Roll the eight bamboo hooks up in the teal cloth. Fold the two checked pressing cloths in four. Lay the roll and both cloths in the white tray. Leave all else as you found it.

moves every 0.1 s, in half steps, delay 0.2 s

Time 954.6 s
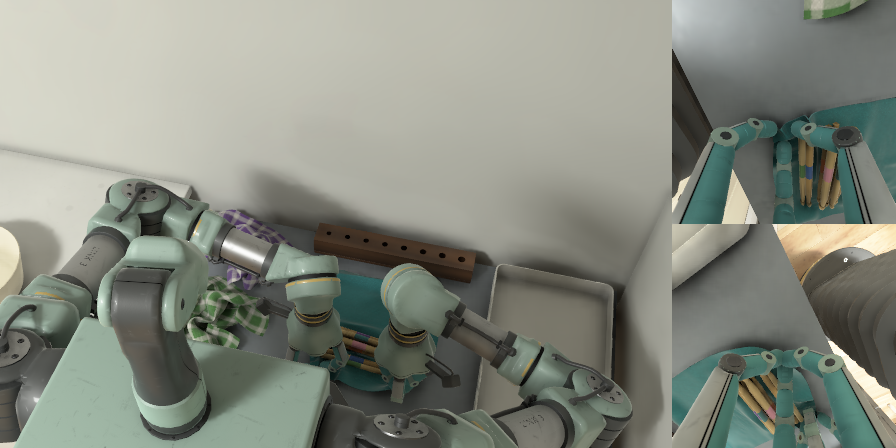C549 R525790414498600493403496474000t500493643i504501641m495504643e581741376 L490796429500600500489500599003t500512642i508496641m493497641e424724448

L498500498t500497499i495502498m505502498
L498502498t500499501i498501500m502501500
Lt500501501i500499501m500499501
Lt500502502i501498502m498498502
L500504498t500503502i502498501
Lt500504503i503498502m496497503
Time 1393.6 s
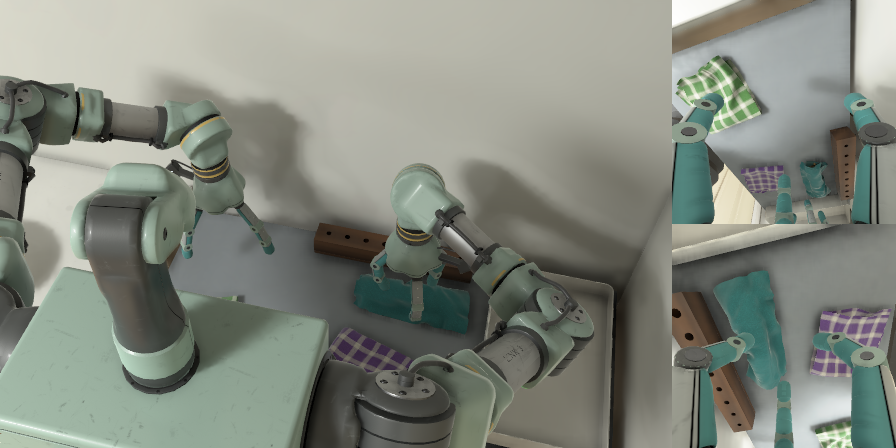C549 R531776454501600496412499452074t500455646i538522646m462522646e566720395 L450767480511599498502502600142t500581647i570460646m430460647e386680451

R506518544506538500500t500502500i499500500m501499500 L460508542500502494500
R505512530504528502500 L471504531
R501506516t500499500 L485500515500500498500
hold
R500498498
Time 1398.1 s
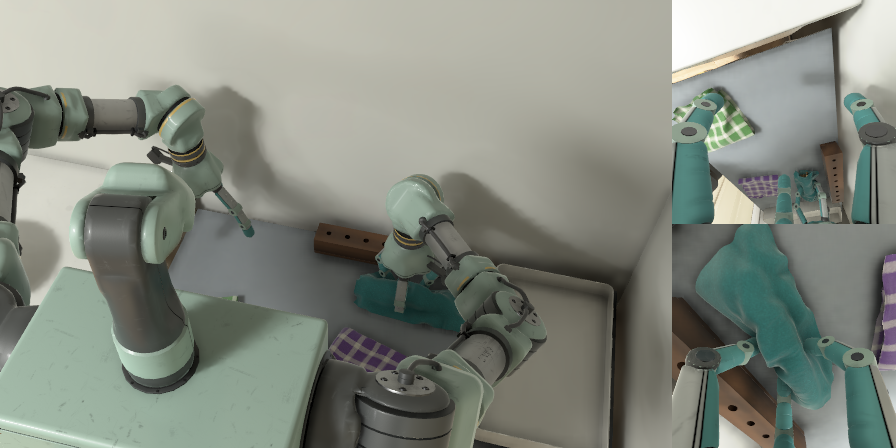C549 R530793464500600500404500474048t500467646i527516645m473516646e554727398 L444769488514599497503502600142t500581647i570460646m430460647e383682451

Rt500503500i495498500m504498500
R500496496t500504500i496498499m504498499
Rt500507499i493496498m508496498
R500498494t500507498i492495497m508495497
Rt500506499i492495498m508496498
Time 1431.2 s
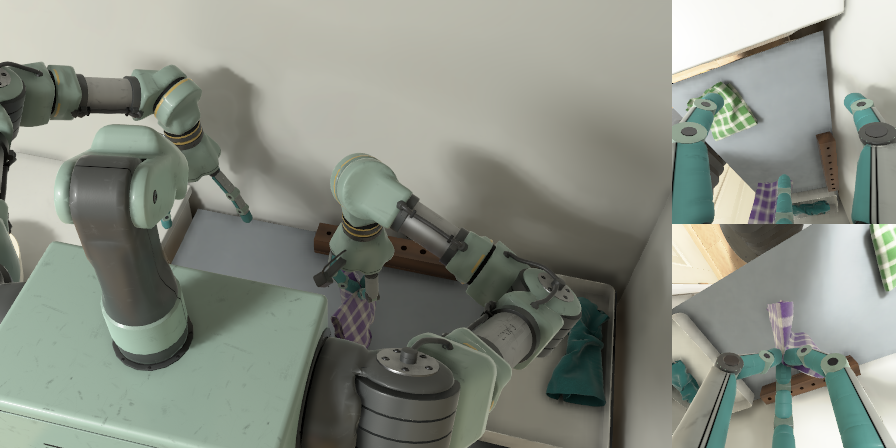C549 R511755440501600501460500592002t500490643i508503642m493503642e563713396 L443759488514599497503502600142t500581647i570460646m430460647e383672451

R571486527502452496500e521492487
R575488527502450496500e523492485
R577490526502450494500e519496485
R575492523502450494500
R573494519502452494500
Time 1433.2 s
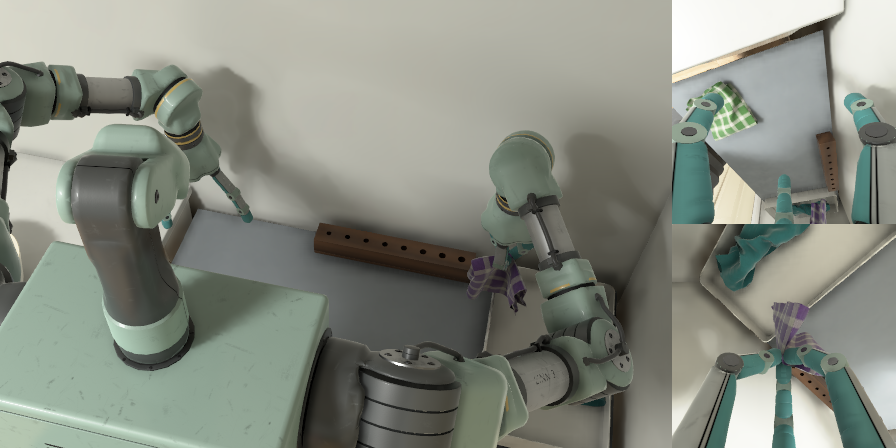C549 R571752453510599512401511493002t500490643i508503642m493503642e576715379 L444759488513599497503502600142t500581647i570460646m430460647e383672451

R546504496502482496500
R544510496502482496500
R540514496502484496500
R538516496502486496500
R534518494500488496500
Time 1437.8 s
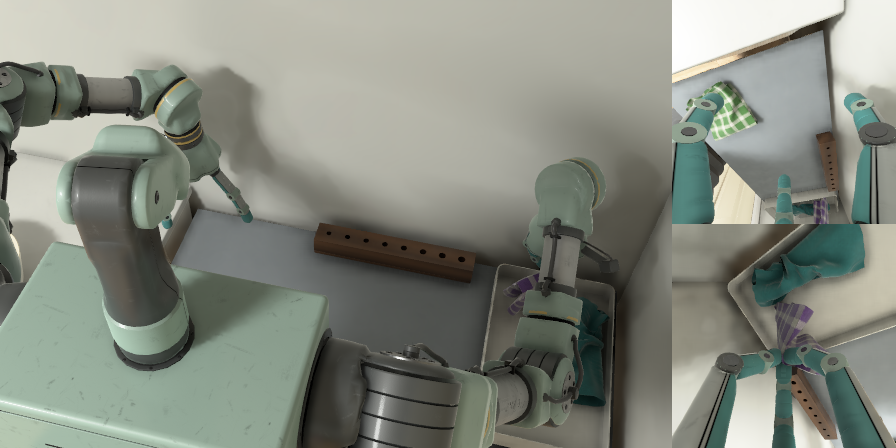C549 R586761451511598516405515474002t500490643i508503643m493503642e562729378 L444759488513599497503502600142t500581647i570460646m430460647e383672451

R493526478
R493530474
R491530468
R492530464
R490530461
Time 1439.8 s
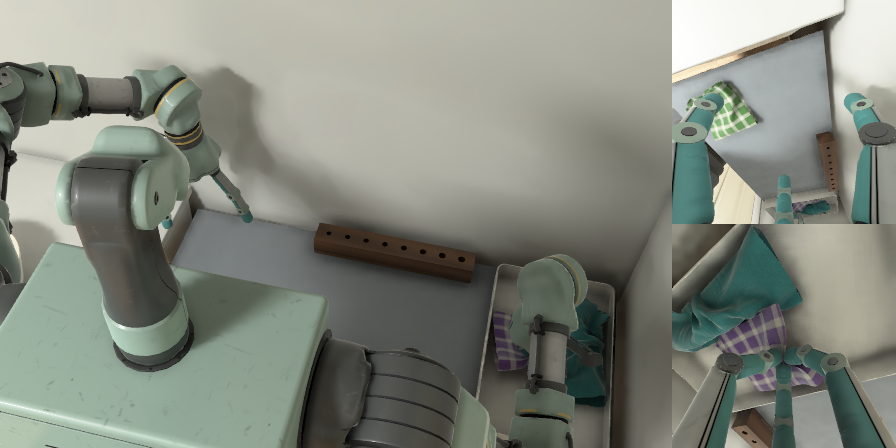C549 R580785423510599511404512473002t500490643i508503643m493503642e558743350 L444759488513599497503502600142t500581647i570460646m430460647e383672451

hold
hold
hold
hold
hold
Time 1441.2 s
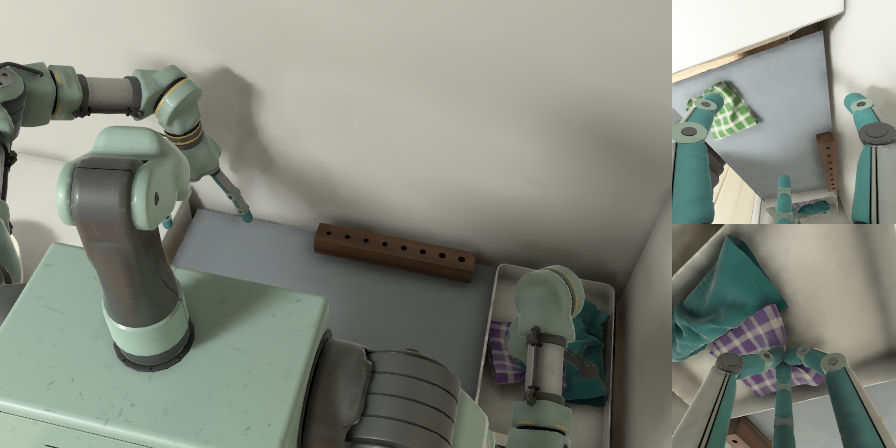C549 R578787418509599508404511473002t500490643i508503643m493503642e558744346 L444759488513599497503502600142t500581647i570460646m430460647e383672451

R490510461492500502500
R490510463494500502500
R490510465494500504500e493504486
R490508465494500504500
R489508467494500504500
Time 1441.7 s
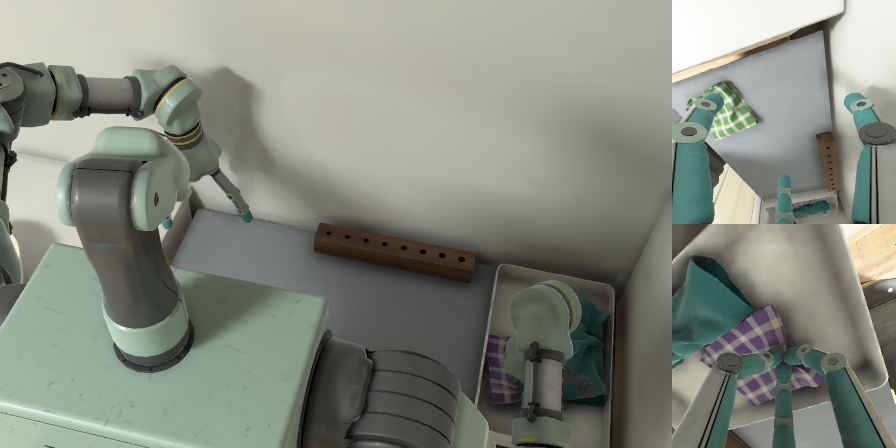C549 R576790410508600503404508473002t500490643i508503642m493503642e557745341 L444759488513599497503502600142t500581647i570460646m430460647e383672451

R489508467494500504500
R491508470494500502500
R491508470494500502500
R491508474494500502500
R493504482
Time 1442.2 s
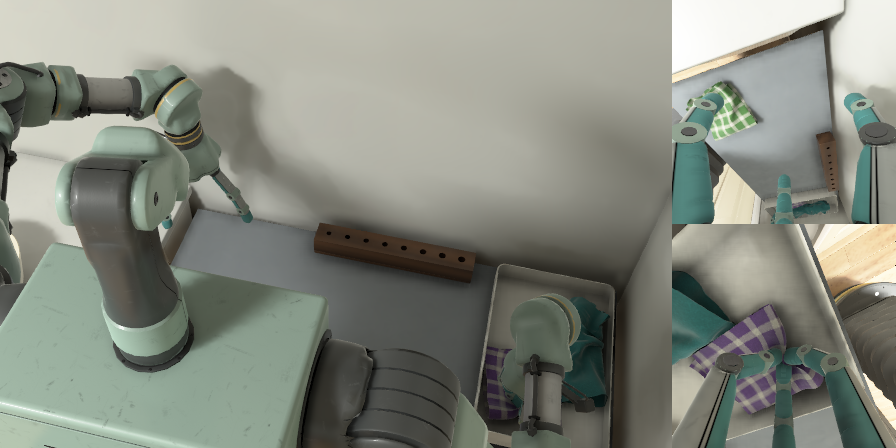C549 R574792404506600499404505473002t500490643i508503642m493503642e557745337 L444759488513599497503502600142t500581647i570460646m430460647e383672451

hold
R498498494
hold
hold
hold
R500496500t500516490i478489484m520489484
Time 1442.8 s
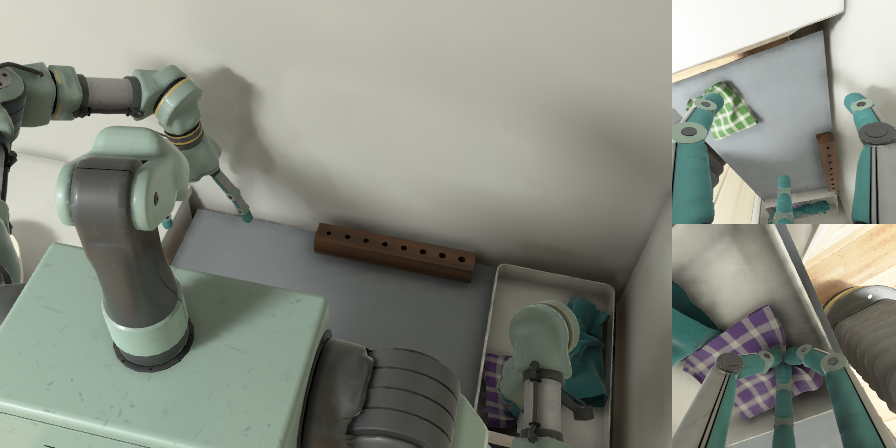C549 R574793402505600497404504473002t500490643i508503642m493503642e557745335 L444759488513599497503502600142t500581647i570460646m430460647e384672451

R500494502t500505497i491496495m508496495
R500492504t500492502i506505502m493505502
R500492504t500487503i511509504m487508504
R500492504t500486503i513510504m485509504
Rt500493502i508506503m491506503
Ri503502501m497502501
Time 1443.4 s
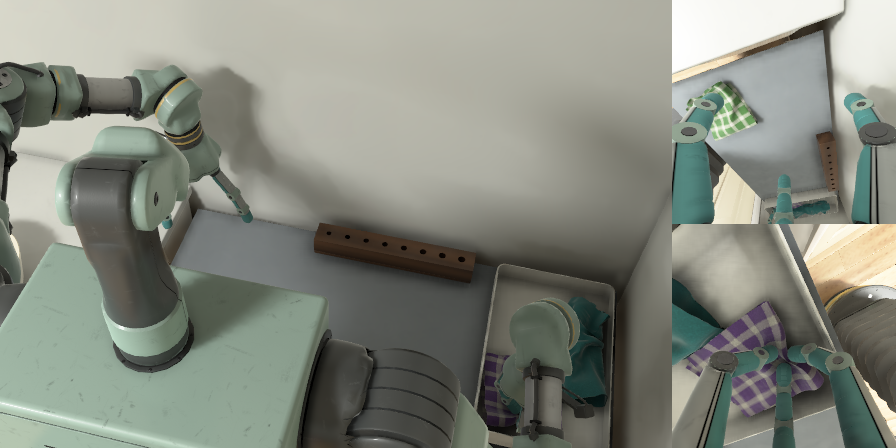C549 R574792403505600497404504473029t500477646i519511646m481511646e557745336 L444759488513599497503502600142t500581647i570460646m430460647e384672451

hold
hold
R500488500
R500480500e502500510
R500474500
R500472500
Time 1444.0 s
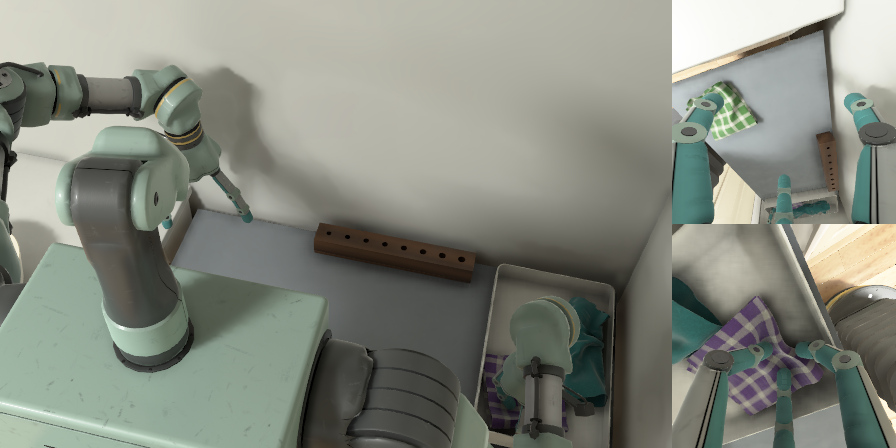C549 R574791404505600497404504473031t500476647i520512647m480512646e558744337 L444759488513599497503502600142t500581647i570460646m430460647e383672451

R500472502
R500472504e528482507
R500470506502504500500e534478510
R498468510502508500500e540474510
R497468518502512500500e541470518
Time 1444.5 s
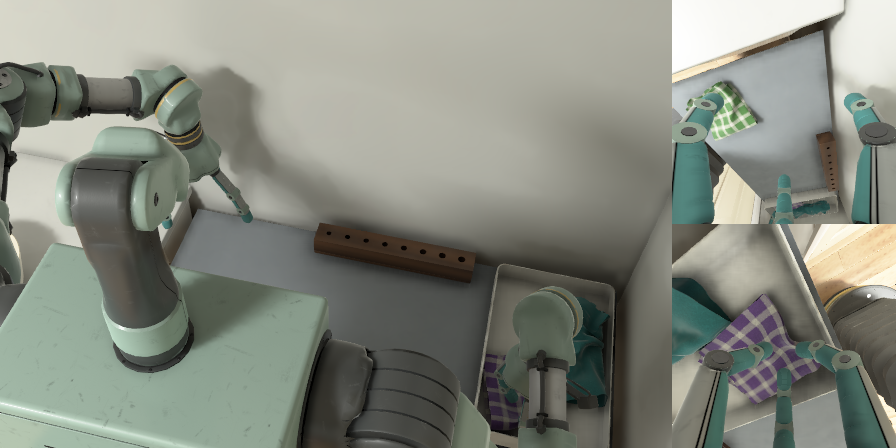C549 R574786404505600498404505473031t500476647i520512647m480512646e561742337 L444759488513599497503502600142t500581647i570460646m430460647e383672451

R495468524502512500500e545466524
R495466530502512500500
R495468532502512500500
R495476524
R497484514
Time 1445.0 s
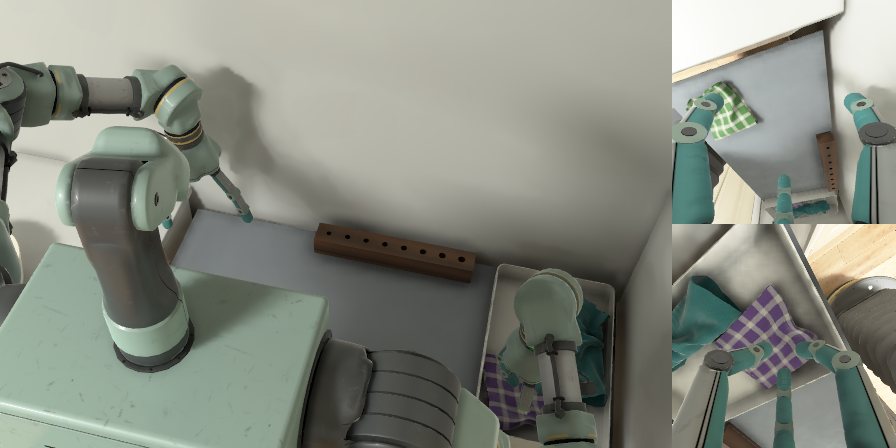C549 R574780409505600499402505481031t500476647i520512647m480512646e570736341 L444759488513599497503502600142t500581647i570460646m430460647e383672451

R498492504
hold
hold
R477494517502502500500
R454490536502504500500t500499500i501500500m499500500e506490542
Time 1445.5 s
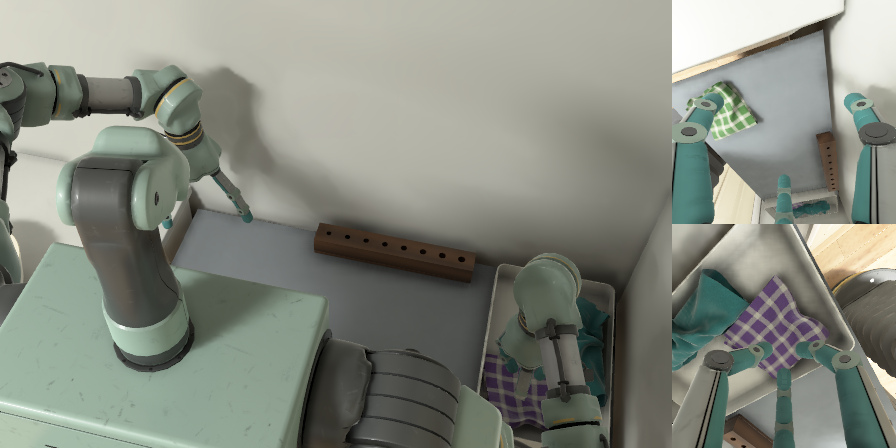C549 R573778412505600499402505483031t500476647i520512647m480512646e571735343 L444759488513599497503502600142t500581647i570460646m430460647e383672451

R434488551502506500500
R427486555500506500500m498501500
R424488553500506500500t500499500m499501500
R420488548500506500500t500499500i501501500m499501500e489488570
R416490542e485490565
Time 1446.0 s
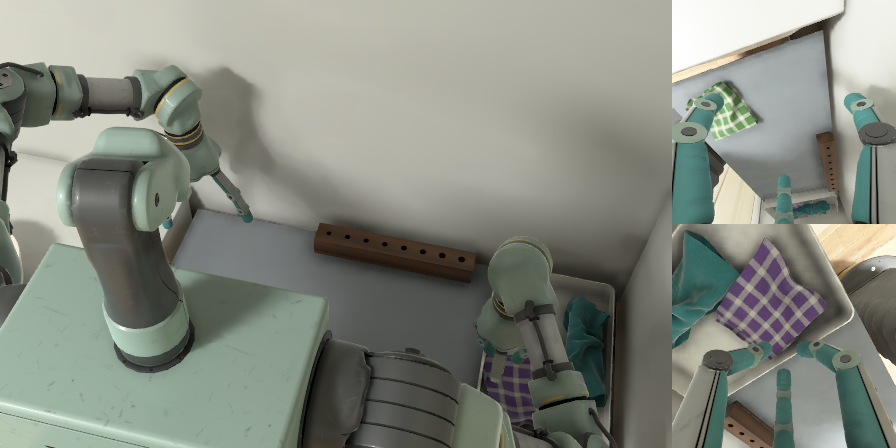C549 R560776422505600499401505487034t500475647i521512647m478512647e570734353 L444759488513599497503502600142t500581647i570460646m430460647e383672451

R414492536502506502500t500499500i501501500m499501500
R408496532502506502500
R405498530502506502500t500499500i501501500m499501500e475496561
R399498527500506502500t500499500
R399498527500506500500
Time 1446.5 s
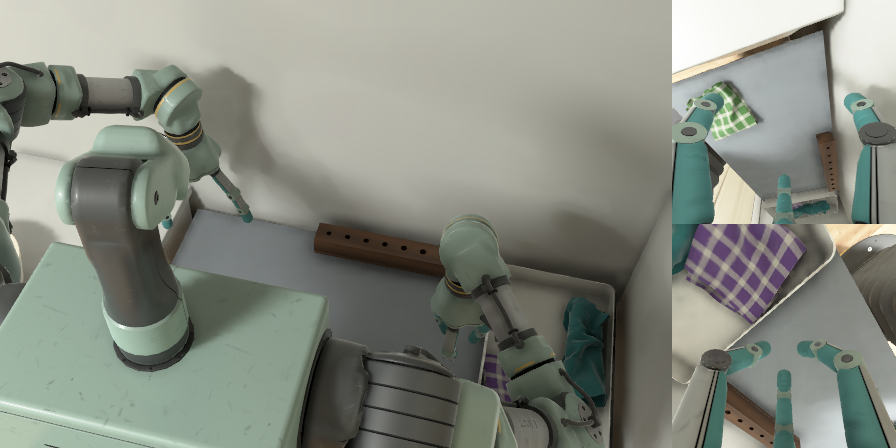C549 R542776430505600500400505491037t500474647i522513647m477513647e567733365 L444759488513599497503502600142t500581647i570460646m430460647e383672451

R395500527
R393500527502506500500e435512559
R389502527502506502500e431512559
R387502527502506502500e437500563
R389504527500506502500
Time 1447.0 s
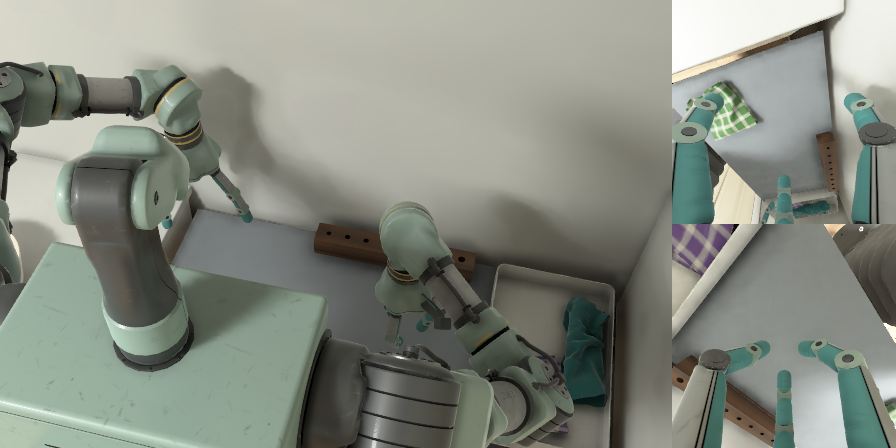C549 R522776435504600499400504495038t500473647i523514647m477514647e557733378 L444759488513599497503502600142t500581647i570460646m430460647e383672451

R389504525500506500500
R389504525
R389504525502506500500
R387504523e404508542
R385506521502506502500e398508535
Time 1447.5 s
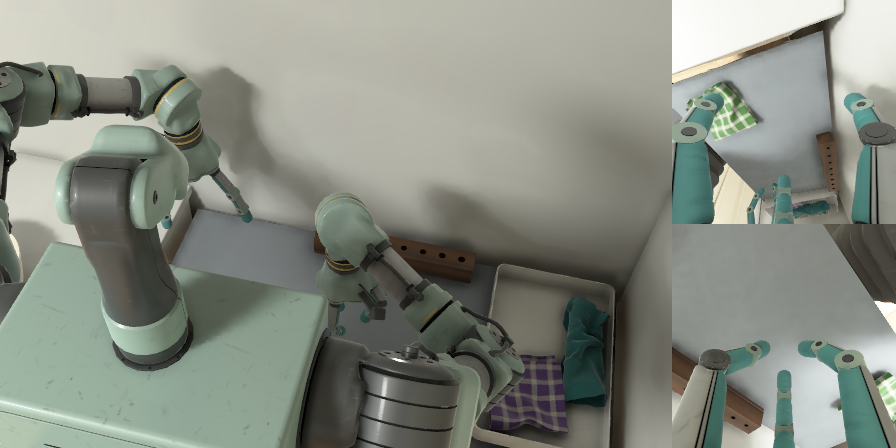C549 R497778442504600499400504499038t500473647i523514647m477514647e543733390 L443759488514599497503502600142t500581647i570460646m430460647e383672451

R381508517502506502500e392506531
R379512512502506502500e393502527
R379512510502506502500e393498523
R385514509e395496519
R396514505502506500500
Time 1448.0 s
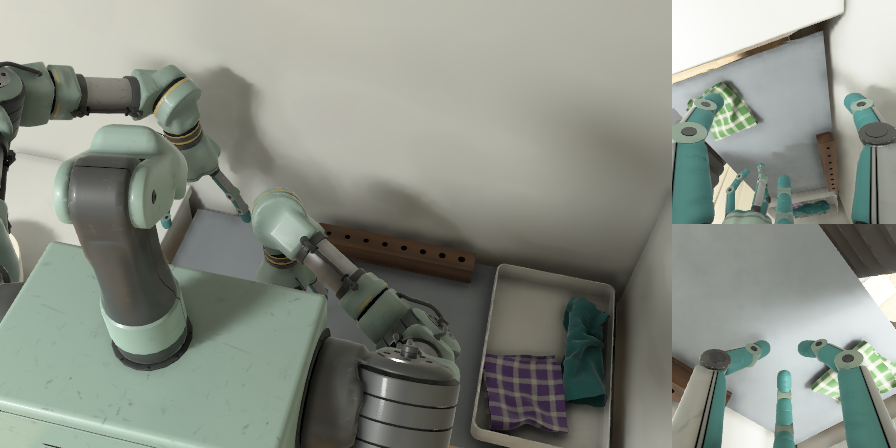C549 R475780445503600500400503503038t500473647i523514647m477514647e522734396 L443759488514599497503502600142t500581647i570460646m430460647e383672451

R410514504502506500500
R424512503502506500500
R436510501500506502500
R446510500500506502500
R454510500
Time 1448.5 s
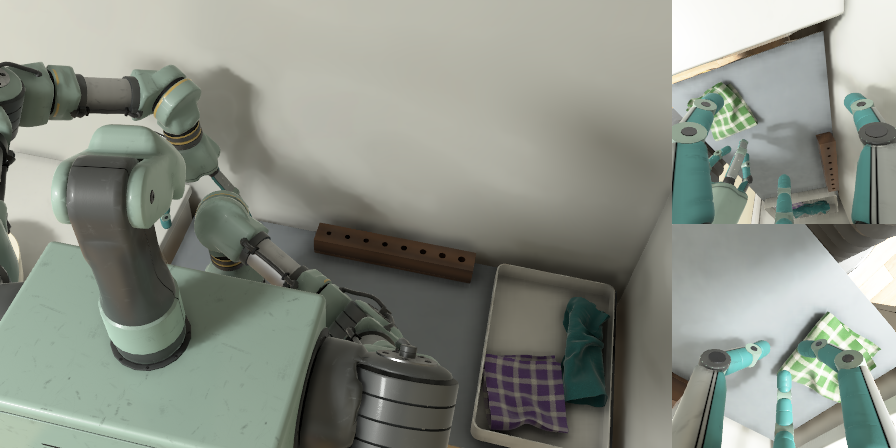C549 R455784447503600500400503508038t500473647i523514647m477514647e505732398 L443759488514599497503502600142t500581647i570460646m430460647e383672451

R464512498502506502500
R472510497
R482506495
hold
hold
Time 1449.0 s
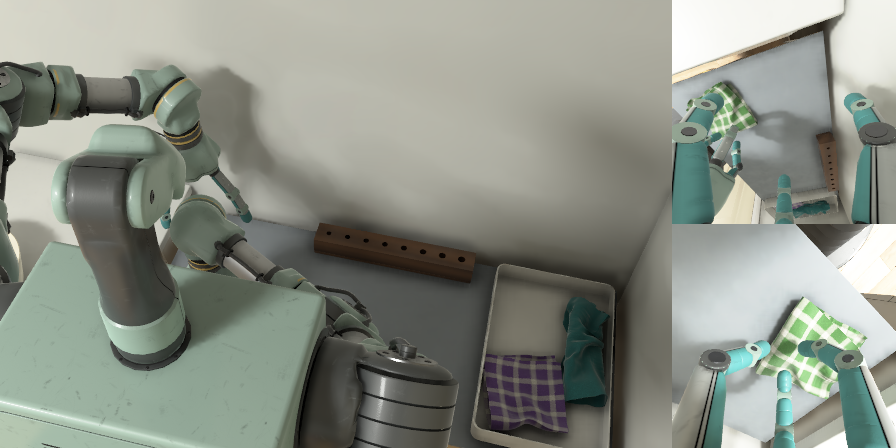C549 R448787447502600500401502511038t500473647i523514647m477514647e498731399 L443759488514599497503502600142t500581647i570460646m430460647e383672451

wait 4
R504496496
hold
hold
hold
R504508496t500498500i502501500m498501500
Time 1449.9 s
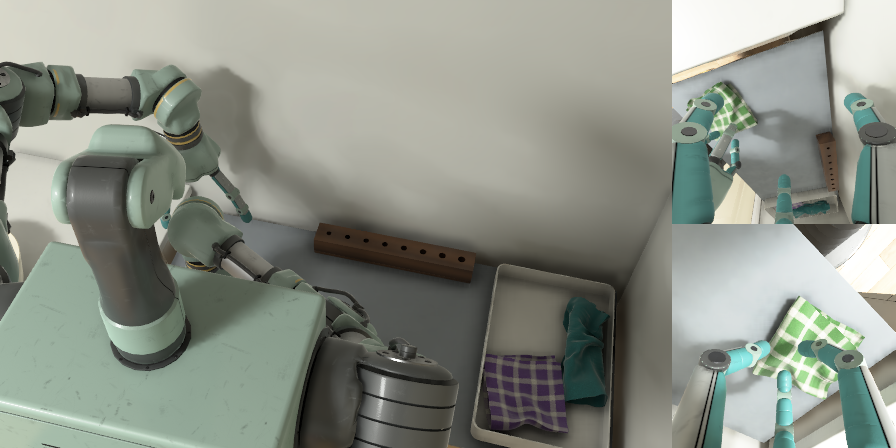C549 R448787447502600500401502511038t500473647i523514647m477514647e498731399 L443759488514599497503502600142t500581647i570460646m430460647e383672451

R504518498
R506528496
R504528496
R504524496
R502518496
R502514498
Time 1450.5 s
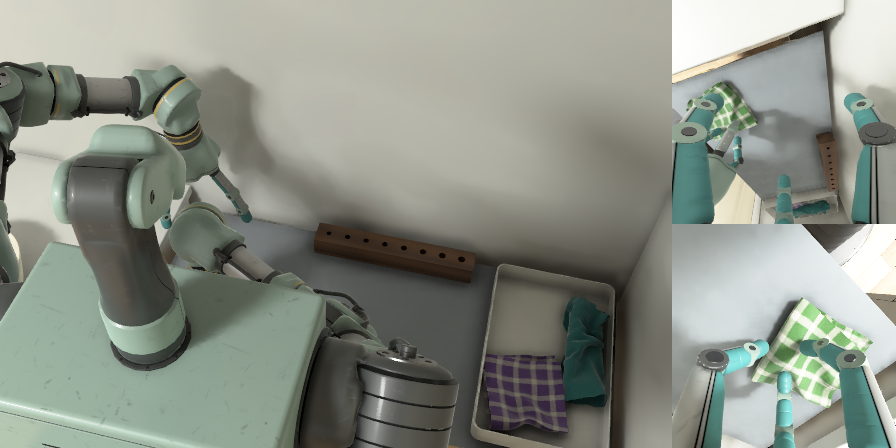C549 R448792447502600500401502511042t500471647i525515647m475515647e498732398 L443759488514599497503502600142t500581647i570460646m430460647e383672451

R502510498
R502508498
R502504496
R502504496
R502502496
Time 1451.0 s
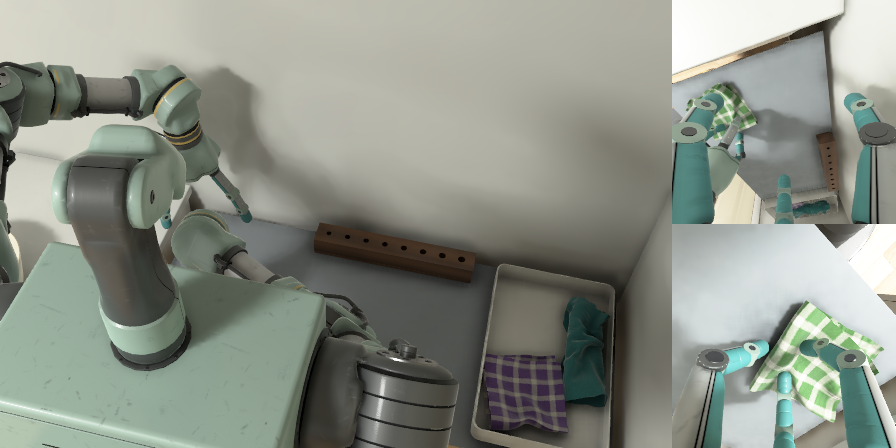C549 R449795447502600500401502511042t500471647i525515647m475515647e498732398 L443759488514599497503502600142t500581647i570460646m430460647e383672451

hold
hold
Rm500499500
R502502498i501500500
R502502498498502498500
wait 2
R504502496m500500501
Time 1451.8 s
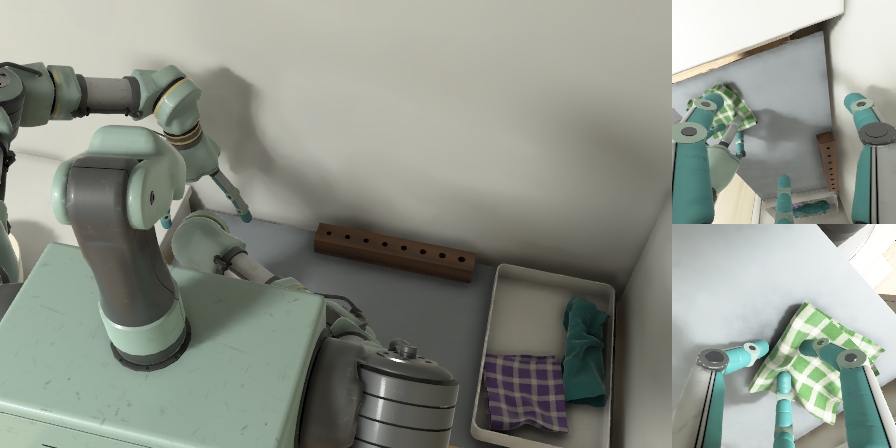C549 R448795447502600499401502511041t500471647i525514646m476514646e497731398 L443759488514599497503502600142t500581647i570460646m430460647e384672451

Ri500501501
Rt500503499i498500500m502499500
R502502496t500509497i490495497m509495497
Rt500503499i497499499m503498499e502492510
Rt500507498i490495497m510495497
Rt500497502i503502502m497502502
Rm496503502
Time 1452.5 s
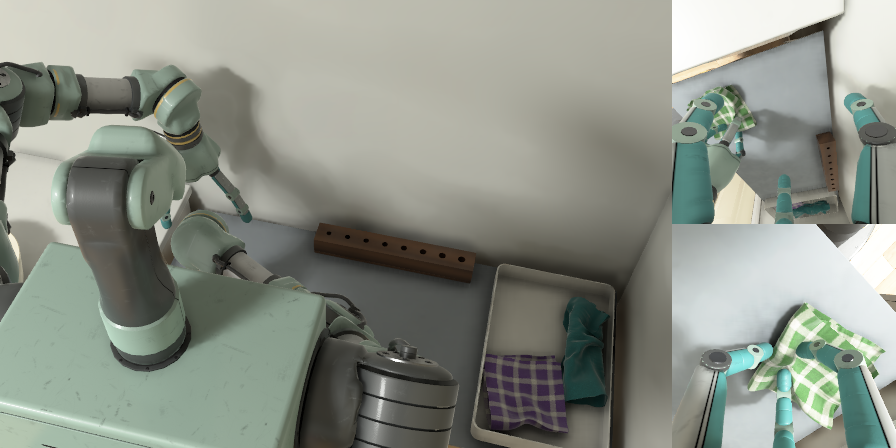C549 R448795447503600499401503511029t500478645i520511645m481511645e498731398 L443759488514599497503502600142t500581647i570460646m430460647e384672451

Ri506504503m493504503
R502500496t500498500i506504503m493504503
Rt500503499i500500501m500500501
Rt500507498i494497498m506497498
R500502496t500501500i500500501m500500501
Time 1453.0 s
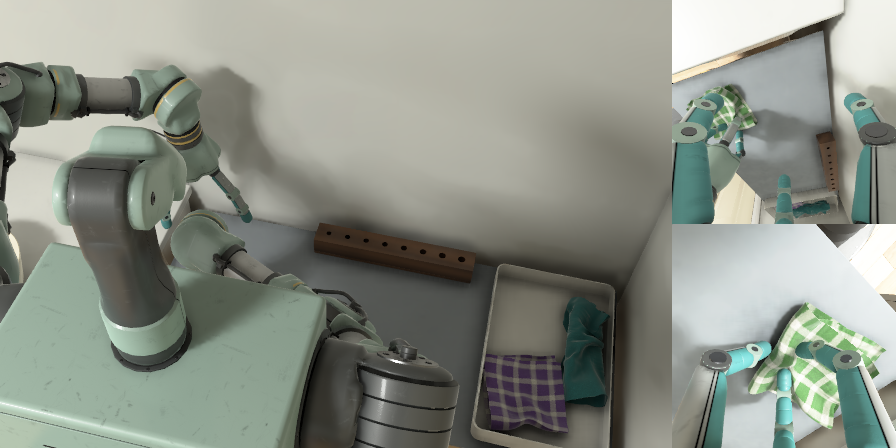C549 R448795447503600499401503512031t500476646i520511646m480511646e498731399 L443759488514599497503502600142t500581647i570460646m430460647e383672451

Rt500508497i490494496m510494496
R500500496t500515493i480489489m520489489
Rt500521489i474486483m525486483
Rt500514494i483491490m516491490
Rt500506498i492496496m509495496
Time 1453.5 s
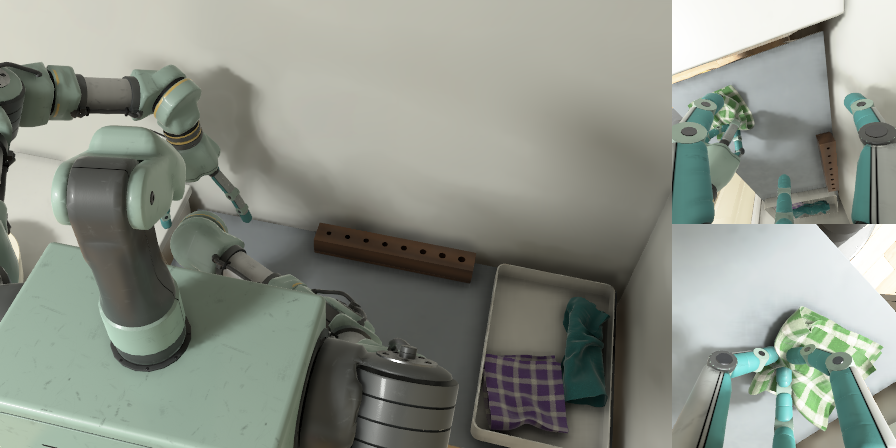C549 R448796447503600499401503512004t500488642i507504640m492504640e498731399 L443759488514599497503503600142t500581647i570460646m430460647e383672451

Rt500502500i496498499m505498499
Rt500507497i491495495m510495495
R500498498i491495496m509495496
Rt500514493i483491489m517491489
Rt500517491i480489486m520489486
R500500498t500519489i479488483m522488483
R498500498t500519489i478488483m523488483
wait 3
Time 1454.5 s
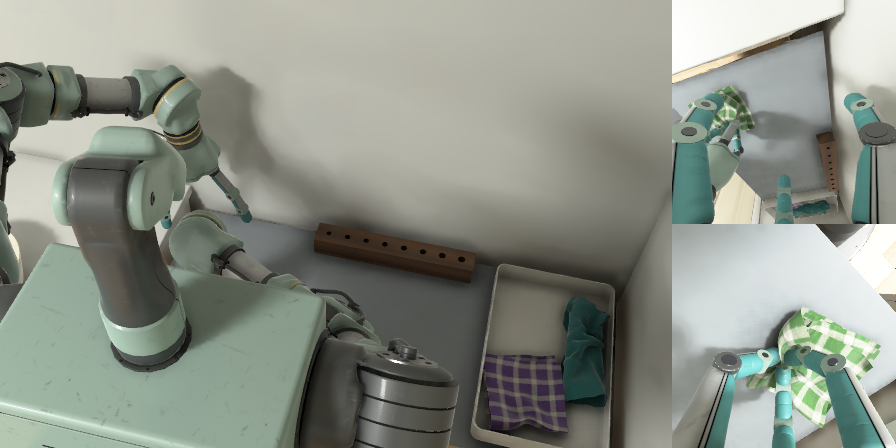C549 R448795447503600499401503512003t500489643i507503642m492504642e497730399 L443759488514599497503502600142t500581647i570460646m430460647e383672451

hold
R498500496
Re500490510
hold
hold
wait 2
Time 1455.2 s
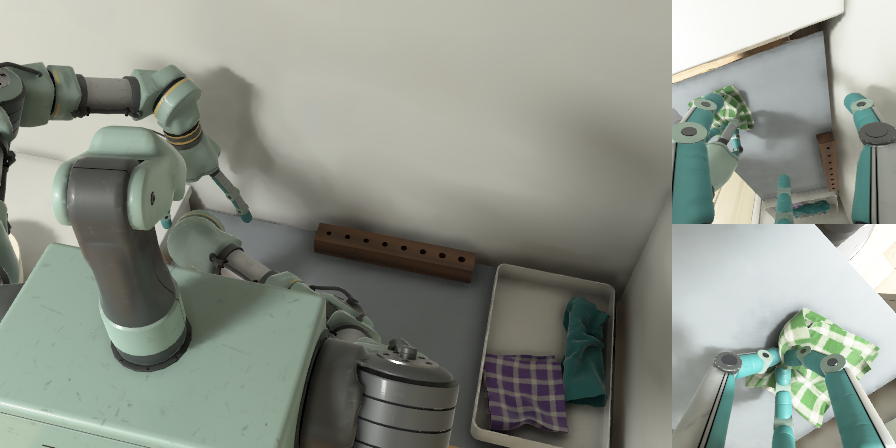C549 R447795447503600499401503511003t500489643i506503642m492504642e497730400 L443759488514599497503502600142t500581647i570460646m430460647e383672451

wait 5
R502496496
R502492496
R500486496
R500480498
R500474498t500519489
R502472498
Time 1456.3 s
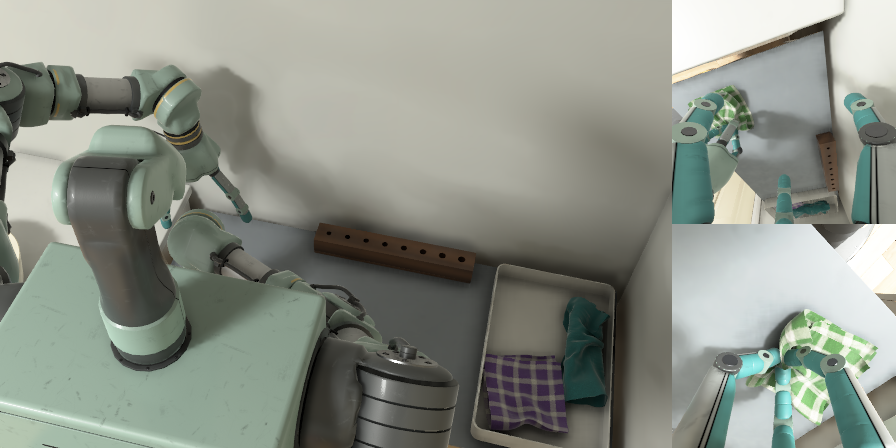C549 R447794447503600499401503511002t500489643i506503642m492503642e498730400 L443759488514599497503503600142t500581647i570460646m430460647e383672451

R502468496500500502500
R502466496i478487482m524488482
R502462498502500502500t500519488
R502458500502500502500
R502454500502500502500
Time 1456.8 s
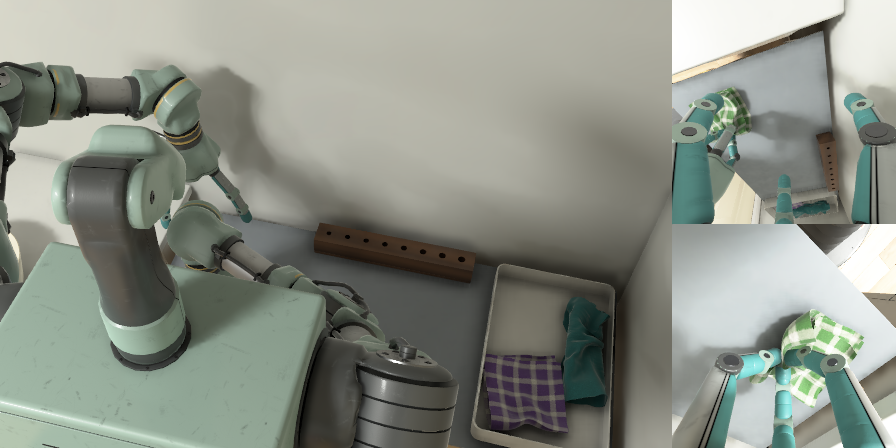C549 R447787447502600500401502512002t500490643i506504642m492503642e499729401 L443759488514599497503502600142t500581647i570460646m430460647e383672451

R502454498502500502500
R502466498
hold
hold
hold
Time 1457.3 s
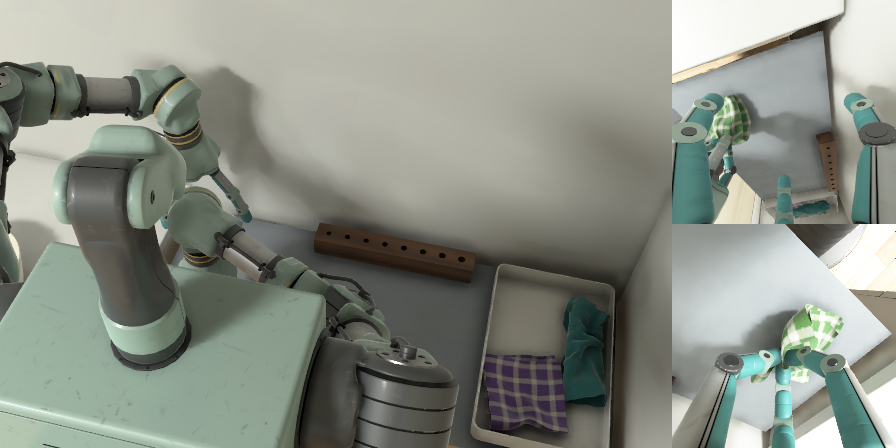C549 R447781447501600501401501512002t500490643i506504642m492503642e501728402 L443759488514599497503502600142t500581647i570460646m430460647e383672451

hold
R502474496
R504454496
R508436496500502502500
R510434496500504502500
R514436497500506500500e523468529
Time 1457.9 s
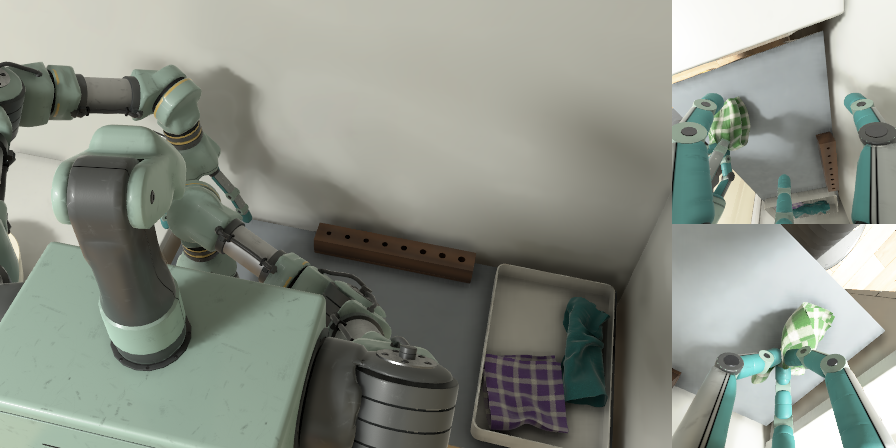C549 R447776447501600501401501512002t500490643i506504642m492503642e502727403 L443759488514599497503502600142t500581647i570460646m430460647e383672451

R516440499500508500500e530458537
R520444499500508500500
R520450497500510500500
R522458497500510500500
R524464497500510500500
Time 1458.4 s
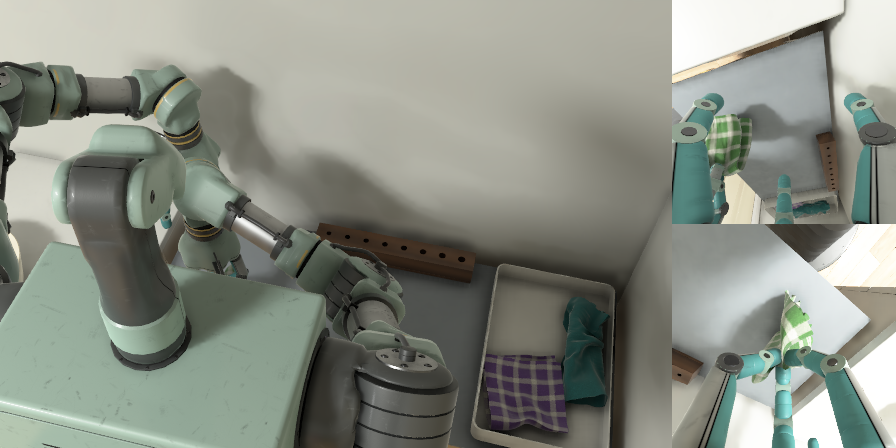C549 R451763448500600501402500518002t500490643i506504642m492503642e508720410 L443759488514599497503502600142t500581647i570460646m430460647e383672451

R530472497498512500500
R538476498498514500500
R548480498500518500500
R560482501500522498500
R572484501502526498500e562492499
